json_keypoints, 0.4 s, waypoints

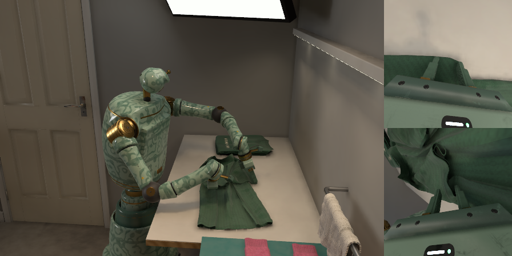R 472 -58 854, -29 64 -71, 30 -65 -70, 33. L 651 106 844, 35 16 -92, 40 -92 -1, 44. Base. Camera 1010 -1574 1708, -37 87 -33, 92 38 -1
{"right": {"points": [506.6, -135.2, 939.9, 464.2, -41.1, 873.2, 479.9, -75.6, 835.8]}, "left": {"points": [609.3, 87.2, 954.7, 663.6, 76.9, 843.6, 638.3, 135.4, 844.1]}, "base": [0.0, 0.0, 0.000]}

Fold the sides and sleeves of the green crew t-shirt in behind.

{"right": {"points": [506.8, -134.7, 940.0, 464.4, -40.5, 873.3, 480.1, -74.9, 836.0]}, "left": {"points": [609.2, 86.9, 946.7, 663.9, 76.9, 835.6, 638.1, 135.4, 836.0]}, "base": [0.0, 0.2, 0.000]}
